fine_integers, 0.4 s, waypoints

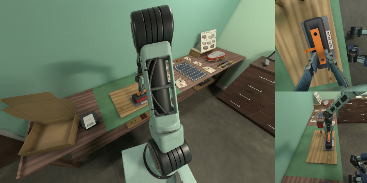R 502 -59 122, 0 0 -100, -96 -26 0, 23. Base. Camera -4 114 698, 65 -18 -74, -27 -96 0
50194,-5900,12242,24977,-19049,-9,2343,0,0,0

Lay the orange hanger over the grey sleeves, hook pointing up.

50192,-5900,12042,24979,-19031,1,4264,-15,1,0
